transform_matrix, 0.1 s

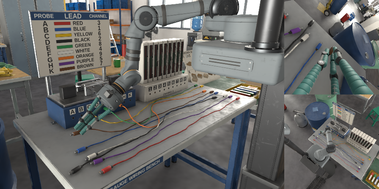R 461 418 72, 8 81 -59, 5 58 81, 18. Base. Camera -257 768 480, 69 -65 -33, -69 -73 0
matrix: -0.996 0.048 0.079 0.461 0.093 0.585 0.806 0.418 -0.007 0.810 -0.587 0.072; gripper: 0.018
base: 0.000 0.000 0.000

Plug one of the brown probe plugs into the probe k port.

matrix: -0.969 0.144 0.200 0.466 0.246 0.566 0.787 0.385 0.000 0.812 -0.584 0.083; gripper: 0.000
